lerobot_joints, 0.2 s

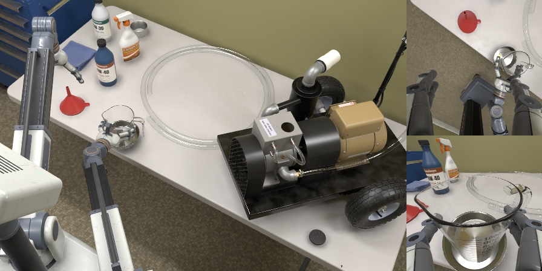R joints -49 71 219 98 33 5, 668 343 106, 91 22 -34, 24 -97 0, 112, tips 0 -69 146, 12 61 147, -12 60 147. L joints 33 108 244 0 -108 90, 580 515 356, 0 0 -100, 54 -84 0, 126, tips 0 75 145, 12 -74 147, -12 -74 147. Torso joints 628. Camera -203 -505 1554, 55 29 -79, 50 -86 4
{"right_j1.pos": -49.3, "right_j2.pos": 71.0, "right_j3.pos": 219.4, "right_j4.pos": 97.5, "right_j5.pos": 33.5, "right_j6.pos": 4.5, "right_grip.pos": 89, "right_thumb_x.pos": 0.0, "right_thumb_y.pos": -69.2, "right_thumb_z.pos": 145.5, "right_index_x.pos": 11.5, "right_index_y.pos": 61.1, "right_index_z.pos": 147.0, "right_middle_x.pos": -11.5, "right_middle_y.pos": 59.5, "right_middle_z.pos": 147.2, "left_j1.pos": 33.0, "left_j2.pos": 107.8, "left_j3.pos": 243.6, "left_j4.pos": 0.1, "left_j5.pos": -108.0, "left_j6.pos": 89.7, "left_grip.pos": 100, "left_thumb_x.pos": 0.0, "left_thumb_y.pos": 75.1, "left_thumb_z.pos": 145.4, "left_index_x.pos": 11.5, "left_index_y.pos": -74.1, "left_index_z.pos": 146.5, "left_middle_x.pos": -11.5, "left_middle_y.pos": -74.1, "left_middle_z.pos": 146.5, "t1.pos": 628.0}

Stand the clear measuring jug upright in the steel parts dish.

{"right_j1.pos": -49.2, "right_j2.pos": 70.9, "right_j3.pos": 220.1, "right_j4.pos": 97.9, "right_j5.pos": 33.2, "right_j6.pos": 4.7, "right_grip.pos": 77, "right_thumb_x.pos": 0.0, "right_thumb_y.pos": -45.2, "right_thumb_z.pos": 149.5, "right_index_x.pos": 11.5, "right_index_y.pos": 39.1, "right_index_z.pos": 148.0, "right_middle_x.pos": -11.5, "right_middle_y.pos": 38.5, "right_middle_z.pos": 148.2, "left_j1.pos": 33.0, "left_j2.pos": 107.8, "left_j3.pos": 244.1, "left_j4.pos": 0.1, "left_j5.pos": -108.0, "left_j6.pos": 89.7, "left_grip.pos": 100, "left_thumb_x.pos": 0.0, "left_thumb_y.pos": 75.2, "left_thumb_z.pos": 145.4, "left_index_x.pos": 11.5, "left_index_y.pos": -74.1, "left_index_z.pos": 146.5, "left_middle_x.pos": -11.5, "left_middle_y.pos": -74.1, "left_middle_z.pos": 146.5, "t1.pos": 628.0}
